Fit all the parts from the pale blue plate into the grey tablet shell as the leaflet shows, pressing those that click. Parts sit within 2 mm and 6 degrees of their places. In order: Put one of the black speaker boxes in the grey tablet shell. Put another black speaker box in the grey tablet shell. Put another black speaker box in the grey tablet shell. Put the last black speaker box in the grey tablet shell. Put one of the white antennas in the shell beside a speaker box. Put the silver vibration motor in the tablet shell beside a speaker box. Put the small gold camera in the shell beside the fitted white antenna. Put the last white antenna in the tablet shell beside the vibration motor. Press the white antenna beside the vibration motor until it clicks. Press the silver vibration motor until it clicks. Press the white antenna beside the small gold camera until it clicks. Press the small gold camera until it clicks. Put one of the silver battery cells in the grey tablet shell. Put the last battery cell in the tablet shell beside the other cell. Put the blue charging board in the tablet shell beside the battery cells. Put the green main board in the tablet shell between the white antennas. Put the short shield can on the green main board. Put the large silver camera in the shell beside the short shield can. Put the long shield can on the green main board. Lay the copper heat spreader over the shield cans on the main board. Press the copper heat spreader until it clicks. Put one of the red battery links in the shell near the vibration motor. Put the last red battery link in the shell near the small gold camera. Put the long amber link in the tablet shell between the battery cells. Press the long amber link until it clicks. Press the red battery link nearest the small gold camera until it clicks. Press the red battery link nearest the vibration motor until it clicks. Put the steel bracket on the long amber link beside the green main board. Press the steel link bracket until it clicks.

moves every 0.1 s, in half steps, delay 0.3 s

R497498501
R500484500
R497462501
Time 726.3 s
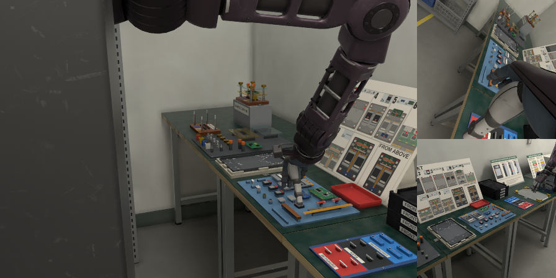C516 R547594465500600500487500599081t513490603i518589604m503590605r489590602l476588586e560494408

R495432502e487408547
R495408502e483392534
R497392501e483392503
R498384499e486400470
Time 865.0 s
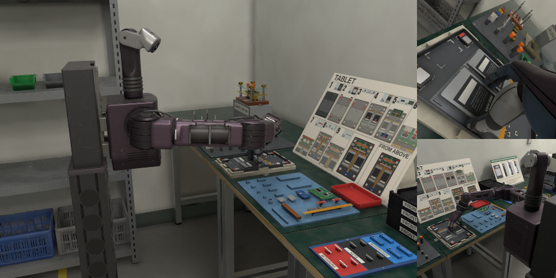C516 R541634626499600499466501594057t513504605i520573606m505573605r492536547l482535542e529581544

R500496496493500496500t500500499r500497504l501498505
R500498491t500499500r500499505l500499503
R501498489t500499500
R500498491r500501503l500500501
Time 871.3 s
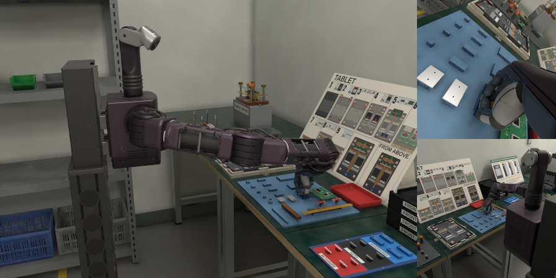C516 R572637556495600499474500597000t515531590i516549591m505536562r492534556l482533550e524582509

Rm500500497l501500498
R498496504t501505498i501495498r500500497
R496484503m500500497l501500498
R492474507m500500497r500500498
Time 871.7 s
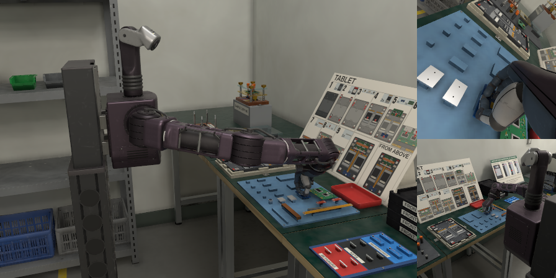C516 R572637556495600499474500597000t515530590i516548591m505536561r492534555l482533549e524582509

R481466519t500505498r500500498l500500498
R467470539m500500497r500500498l500500498
R448480566
R432494584r500501498l500501498e498488495
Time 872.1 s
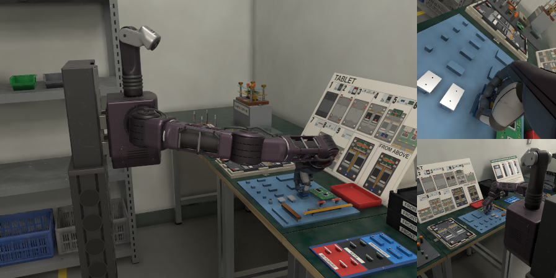C516 R571634557495600499474500597000t515530591i516547592m505536558r492534552l483533547e524580508

R424498591e503486504
R423498593501500503500m500501499e508486515
R423498593
R423500593r499501499
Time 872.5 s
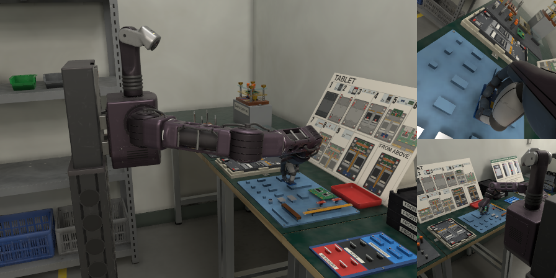C516 R562631568495600498474501597000t515530591i516547592m505536555r492534550l482533545e523578506

R423498593
R422500595
R423500593e517486558
R423500593e516480569
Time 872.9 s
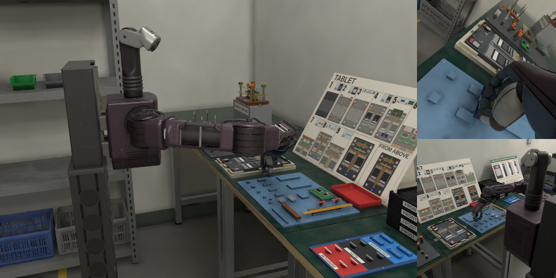C516 R545631589494600498474500597000t515530591i516547592m505537554r492535549l482534544e525575510

R424498591e514476574
R425500590
R429496585
R441504571
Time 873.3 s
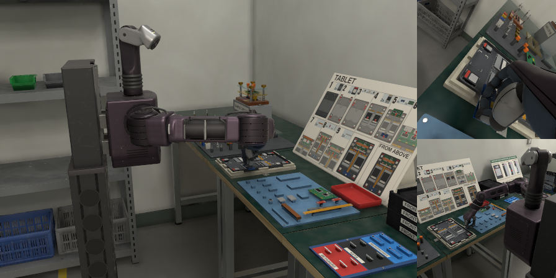C516 R532631606494600498474500597000t515530591i516547592m505537554r491535548l482534544e528572522

R458512551
R476518528
R490512511
R496504503500500500500
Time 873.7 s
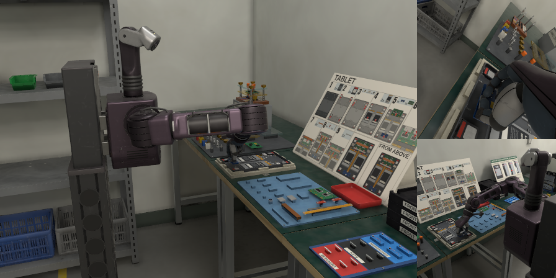C516 R518631622494600498474500597000t515530591i516547592m505537554r491535548l482534544e530569538

hold
hold
R499504502499504502500
R499508502496506503500
R499512502496506503500
